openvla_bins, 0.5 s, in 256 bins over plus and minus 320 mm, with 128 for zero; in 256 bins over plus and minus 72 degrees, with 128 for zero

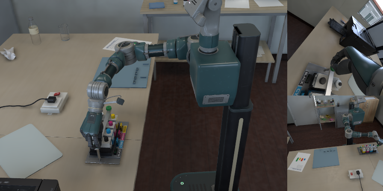R -188 199 1318, 6 83 56, -28 55 -79, 0, tips 24 48 119, 24 55 125, 6 58 125, -10 43 56, -22 41 51. Base. Camera 1768, -5 -82 -57

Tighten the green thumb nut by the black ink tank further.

128 128 128 128 128 128 117 126 112 131 129 138 130 128 137 130 128 127 132 128 127 131 128 128 128
